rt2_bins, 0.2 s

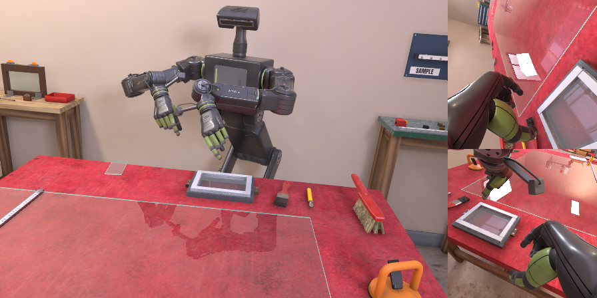R 494 -2 151, -21 42 -88, 89 46 1, 29, tips 15 16 125, 15 78 125, 7 43 74, -10 40 66, -21 39 59. L 588 230 147, -19 48 -86, -93 -38 -1, 42, tips 15 -8 124, 15 -86 126, 6 -44 74, -10 -40 66, -21 -39 60. Base. Camera 1627 775 593, -83 -43 -35, -48 88 7

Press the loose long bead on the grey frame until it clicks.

1 128 128 128 128 128 128 177 128 128 128 128 128 128 128 128 128 128 128 128 128 128 128 128 128 128 128 128 128 144 128 128 128 128 128 128 128 128 128 128 128 128 128 128 128 128 128 128
